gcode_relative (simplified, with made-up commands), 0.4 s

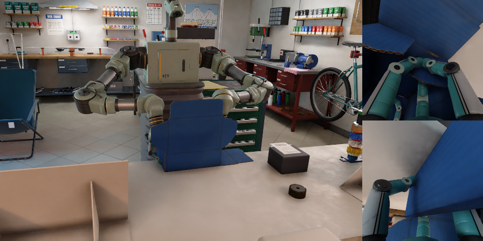R 496 -121 880, 41 15 -90, 0 99 16, 7, tips 0 -19 144, 8 5 140, -3 5 142. L 483 89 888, -5 -10 -99, 49 86 -11, 0, tips 0 6 145, 6 -2 146, -9 -5 147. Base. Camera 1543 -328 1393, -92 24 -30, 24 97 2

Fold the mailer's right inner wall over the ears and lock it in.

T1 G91 G1 X4.1 Y1.5 Z-2.2 A-5.5 B-6.8 C-2.7 S0.0
T1 M100 (thumb) 0.0 -10.4 5.9
T1 M100 (index) 11.7 6.4 7.7
T1 M100 (middle) -12.0 6.8 9.2
T2 G91 G1 X0.0 Y0.0 Z0.0 A0.0 B0.0 C0.0 S12.1
